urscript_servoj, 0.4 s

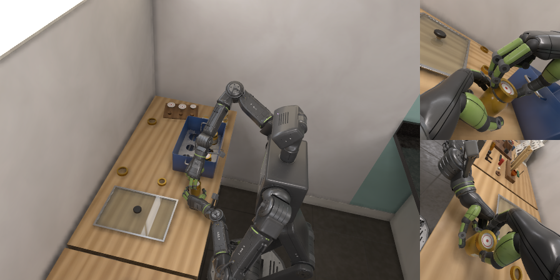R joints 112 33 -129 115 105 -23 -11, 395 -40 109, 0 -1 -100, 19 98 -1, 40, tips 14 20 124, 23 74 126, 7 74 125, -10 43 56, -22 42 51. L joints 26 39 -75 118 -35 -35 154, 395 -38 57, 20 -93 -30, -98 -21 0, 65, tips 15 -7 124, 24 -86 125, 6 -86 125, -10 -40 66, -22 -39 59. Torso joints 465. Base. Camera 223 968 1348, 9 -73 -68, -97 -21 9
servoj([1.9578, 0.5802, -2.2511, 2.0150, 1.8266, -0.3950, -0.1962]) # right
rq_move(150) # right
set_thumb([0.014, 0.020, 0.124]) # right
set_index([0.023, 0.074, 0.126]) # right
set_middle([0.007, 0.074, 0.125]) # right
set_ring([-0.010, 0.043, 0.056]) # right
set_little([-0.022, 0.042, 0.051]) # right
servoj([0.4499, 0.6790, -1.3015, 2.0638, -0.6074, -0.6184, 2.6884]) # left
rq_move(83) # left
set_thumb([0.015, -0.007, 0.124]) # left
set_index([0.024, -0.086, 0.125]) # left
set_middle([0.006, -0.086, 0.125]) # left
set_ring([-0.010, -0.040, 0.066]) # left
set_little([-0.022, -0.039, 0.059]) # left
set_torso([0.465])
set_base([0.000, 0.000, 0.0000])

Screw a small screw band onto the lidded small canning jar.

servoj([1.6055, 0.6281, -1.8138, 1.8038, 2.0613, -0.8925, -0.9252]) # right
rq_move(190) # right
set_thumb([0.016, 0.050, 0.115]) # right
set_index([0.021, 0.058, 0.122]) # right
set_middle([0.006, 0.060, 0.121]) # right
set_ring([-0.011, 0.043, 0.055]) # right
set_little([-0.021, 0.041, 0.052]) # right
servoj([0.4416, 0.6761, -1.2980, 2.0531, -0.6200, -0.6096, 2.6959]) # left
set_index([0.024, -0.087, 0.125]) # left
set_middle([0.006, -0.087, 0.125]) # left
set_torso([0.469])
set_base([0.000, 0.000, 0.0004])
